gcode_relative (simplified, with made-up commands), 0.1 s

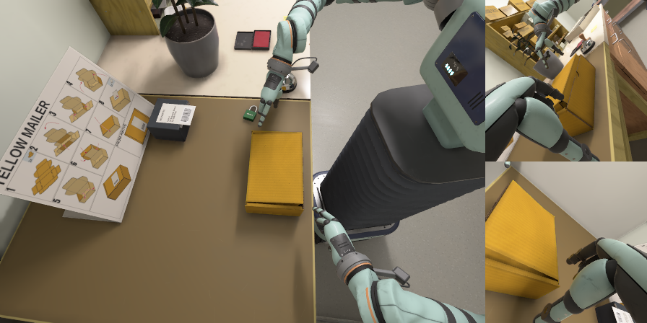R 486 -92 125, 12 14 -98, 63 76 18, 55, tips 13 -7 104, 13 84 105, 6 37 63. L 407 236 91, 10 -34 -94, -23 91 -35, 61, tips 13 11 103, 13 -89 103, 5 -37 62. Base. Camera 568 319 680, 1 -44 -90, -99 12 -7

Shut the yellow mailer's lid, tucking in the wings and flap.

T1 G91 G1 X-13.2 Y-11.6 Z-4.3 A0.0 B-0.8 C3.0 S55.0
T2 G91 G1 X7.5 Y1.8 Z-2.5 A0.8 B-0.7 C-2.3 S61.0
